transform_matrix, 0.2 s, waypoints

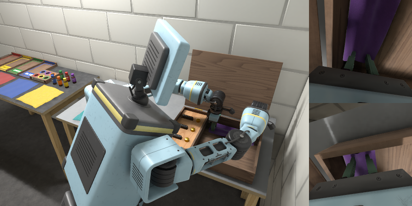R 704 -167 27, 6 5 -100, -86 -51 -7, 30. L 604 9 26, 5 3 -100, -86 -51 -6, 30. Base. Camera -197 -675 891, 42 71 -56, 85 -53 -3
right matrix: 0.514 -0.856 0.060 0.704 -0.858 -0.512 0.045 -0.167 -0.008 -0.075 -0.997 0.027; gripper: 0.030
left matrix: 0.508 -0.859 0.054 0.604 -0.861 -0.507 0.032 0.009 0.000 -0.062 -0.998 0.026; gripper: 0.030
base: 0.000 0.000 0.000

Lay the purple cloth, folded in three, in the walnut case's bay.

right matrix: 0.514 -0.856 0.060 0.703 -0.858 -0.512 0.046 -0.167 -0.009 -0.075 -0.997 0.025; gripper: 0.025
left matrix: 0.508 -0.860 0.054 0.604 -0.861 -0.507 0.032 0.008 0.000 -0.063 -0.998 0.024; gripper: 0.025
